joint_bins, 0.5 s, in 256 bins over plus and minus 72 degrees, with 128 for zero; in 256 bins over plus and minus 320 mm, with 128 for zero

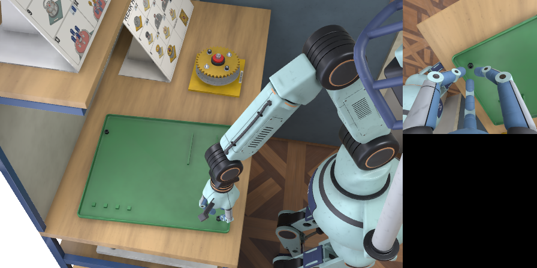R joints -27 15 123 -6 35 84, 334 179 58, 0 0 -100, 61 -79 0, 20, tips 0 -18 147, 16 9 147, -15 9 147. Torso joints 274. Base. Camera 290 795 1255, 9 -59 -81, -98 -17 1

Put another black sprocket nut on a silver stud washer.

129 135 129 127 120 135 36 128 128 128 128 128 128 128 128 128 128 128 128 128
